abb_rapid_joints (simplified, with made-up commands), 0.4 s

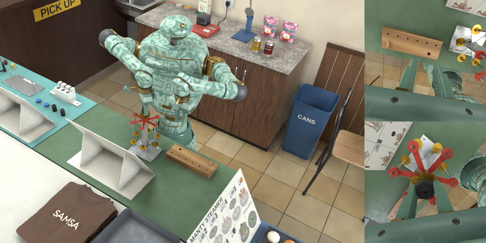R joints 139 7 -119 88 158 -88 145, 473 -11 271, -2 -1 -100, -82 -57 2, 29. L joints 111 36 -79 94 152 -137 97, 506 181 294, 0 2 -100, -26 -96 -2, 28. Torso joints 279. Base. Camera 1768 511 1356, -75 -19 -63, -29 95 6
T_ROB_R: MoveAbsJ [138.9,6.9,-119.1,87.6,158.3,-88.1,145.1], v10, fine, tool0;
T_ROB_R: g_MoveTo 28.6;
T_ROB_L: MoveAbsJ [110.7,36.1,-78.8,94.1,151.7,-137.3,96.9], v10, fine, tool0;
T_ROB_L: g_MoveTo 28.0;
Set_torso [279.2];
Set_base [0.0,0.0,0.0];

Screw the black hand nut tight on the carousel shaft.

T_ROB_R: MoveAbsJ [138.5,6.8,-118.6,87.5,158.0,-89.0,143.5], v10, fine, tool0;
T_ROB_R: g_MoveTo 41.6;
